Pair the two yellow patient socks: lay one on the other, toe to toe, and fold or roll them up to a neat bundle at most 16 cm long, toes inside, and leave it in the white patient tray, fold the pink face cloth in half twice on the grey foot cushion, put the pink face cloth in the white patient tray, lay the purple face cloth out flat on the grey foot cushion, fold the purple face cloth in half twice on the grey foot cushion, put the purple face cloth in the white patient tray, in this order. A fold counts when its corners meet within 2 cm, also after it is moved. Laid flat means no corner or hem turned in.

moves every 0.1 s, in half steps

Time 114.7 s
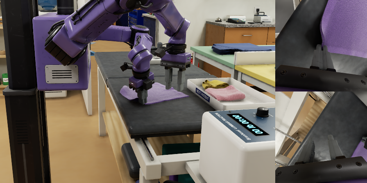C516 R535578531500600500416500554036e497493462 L508604575507594534575473560003e503543640

L469504408498506496500e521502412
L471502415497504495500e515508420
L476502431497504495510
L482500454498502496506
L487498475498502499509
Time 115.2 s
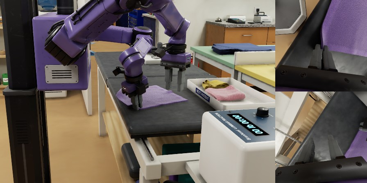C516 R535578531500600500416500554036e497492462 L502605559511594532576471558009e507543624

L489494485497502503500
L488490489493500508517
L485484490490500515500
L485478490484500521500
L490474494482500524500
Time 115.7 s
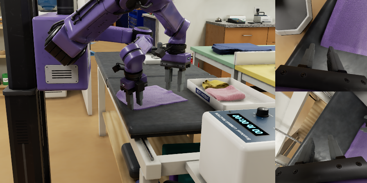C516 R535578531500600500416500554036e497492462 L500603557505596528578479559034e506543625

L495470496480500525500e491524540
L500470500482500524500
L502472501484500521500
L503480503
L502490501495500506500
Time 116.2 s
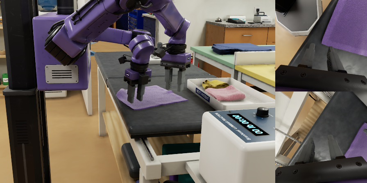C516 R535578531500600500416500554036e497492462 L500597556490598516580499560034e505547631

hold
hold
hold
R507502522500492500500 L504470520
R514504547500482500500 L512440540498502499500e496458544
R520506574500470500500 L521418569494504498500e485452575
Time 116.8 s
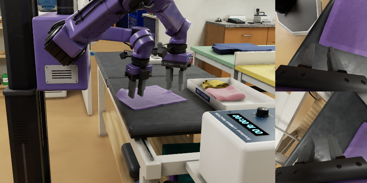C516 R536578533500600500414500551036e499493465 L501593559489598515580499560034e505544634

R525508589499460502500 L528420592493506499500e472460595
R527508596502454501500 L534440613491508498500e456474610
R529508597502452501500 L538460624494508498500e442494620
R528510599502452501500 L539482631494506498500
R528510599502452501500 L538496635494506498500
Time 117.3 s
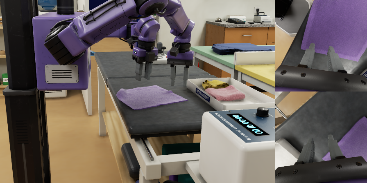C516 R542580554498600499402498519036e509497481 L508581583492599509583502556034e496540656

R528510599502452501500e532542584 L540504636494506498500e410526605
R529508597502452501500e529546585 L541506638494508498500e405528595
R529508597502454501500e524548588 L540508636494508498500e403526583
R530510596502454501500e519548591 L541508638495506496503e404520573
R530516596503452500500e513554594 L540508636494506495500e405516560
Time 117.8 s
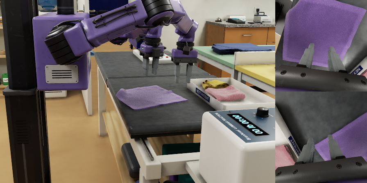C516 R548582574497600499401497486036e515506499 L517582611494600504586503552037e477545676

R529522595501452498500e507558594 L540508636494506495500e411510552
R525534589501452498500 L538516635494508498500e419508541
R523544579500456500500 L538528632494506498500e424498535
R520554563500466500500 L534548618494506498500e438496525
R517558547501478498500 L529562600e450502517
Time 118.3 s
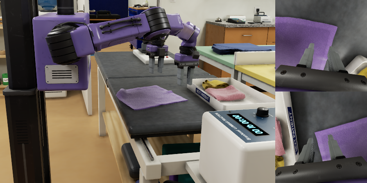C516 R553590591496600498410496457036e515519518 L525588637496600499588504548037e460546685

R510554531501488498500 L522568572
R508546518 L513562546
R505530510 L506544524
L502522510
hold
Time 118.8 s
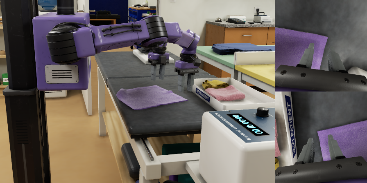C516 R554597594497600498412496453036e514526524 L527597645496600499588504547037e455548686

hold
hold
R497526500 L498526506
R494548500 L495548512498502499500
R493562502 L494562510
R493554505 L496556507
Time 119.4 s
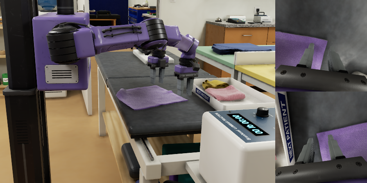C516 R554603594497600498412497454036e514529525 L526603647497600498588504547037e454548686

R492536501 L494536500
R491518498502500501492 L493518496500500500491
R490506494500500503500 L490506494
R490506494500500503492 L490506494500500503492
R491506495 L491506495499500504500
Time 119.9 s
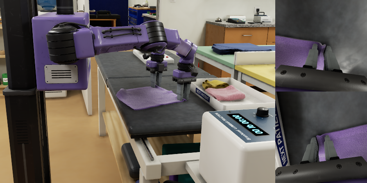C516 R552607594496600499412496453020e514530525 L525607646497600498589504546020e453549686

R491506495497500503493 L491506495499500504493
R488504495 L488506495
R491506495497500503493 L490506496499500502493
R493504496499500502493 L493506496499500502493
L494504498e498506499
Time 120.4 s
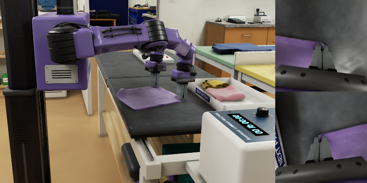C516 R550607593495600497412494454005e514529524 L523607645495600497588505546006e452548687

R497504497
hold
R498504499500500500490 L498504499499500502490
hold
hold
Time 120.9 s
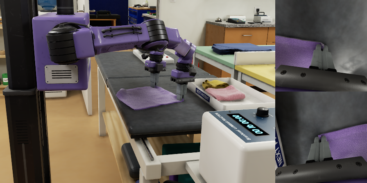C516 R550607593495600498412494454004e514529523 L523607645495600497588506546005e452549687

hold
R486476485e510482471 L486476485
R473446471500500503500e514456448 L474446469
R456414453496504507500 L465416455498504506500
R444398443494508513500 L459400450494508513500
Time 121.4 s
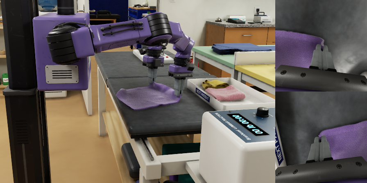C516 R545599588493600497411493455004e516523517 L519599641494600496589508546005e451547687

R434396436490512520500 L457398446491512519500
R428400434490514523500 L454400443490514523500
R422406426489514525500e491432431 L449408437492516525500
R416412420489514525500e488438426 L443414429492516525500
R410420415487514526500e484444422 L439420425490516526500
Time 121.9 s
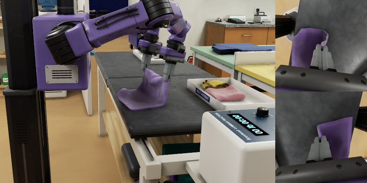C516 R530579574479597492409477464004e515508503 L509579628478597491590523536004e457542686

R407426412489514528500e479448418 L436426422490516526500
R405430414490516526500e475450417 L434430421490516526500
R404432413490516526500e470454413 L433432419492516525500
R402436411492514527500 L432436416493516526500
R402442408492514527500 L431442415493516526500e559478472
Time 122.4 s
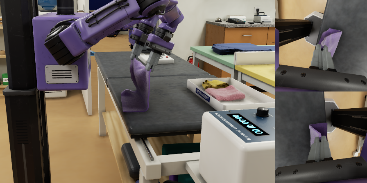C516 R511566556461592490412460475004e510498485 L495566612461592489588540524004e467536683

R401454407493514526500 L428454412493514526500e559486469
R400466404493512523500 L425468410494514522500e561496464
R403480404495508517500 L419480407495510514500
R409490404496504510500 L418490406e557512457
R418496412 L422496413
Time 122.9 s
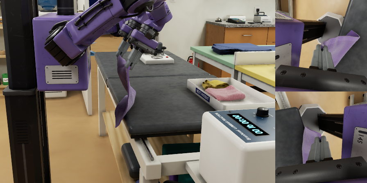C516 R491560537450586491416449482004e500495465 L480560593450586491585551517004e479535676

R437498426 L439500427
R490500457 L492500458
R550500488e506510500 L550500488e520502480
R600506514e533512532 L600508514e513504488
R625518525e546516551 L628518525e513506488
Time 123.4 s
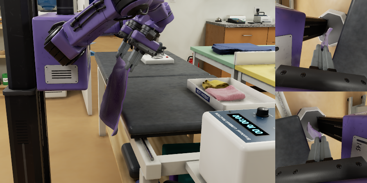C516 R496561531449586490416448483004e497496458 L484561587450586490584551516004e485536670

R633532527500500497500e550522558 L633532527e516510485
R633546527e552530559 L633546527501500496500e519516479
R632556526501500490500e550536558 L632558528504500490500e521524476
R631566527502500486500e547540555 L632566528505500486500
R631572527505500483500e544546552 L629572529505500483500e521526473
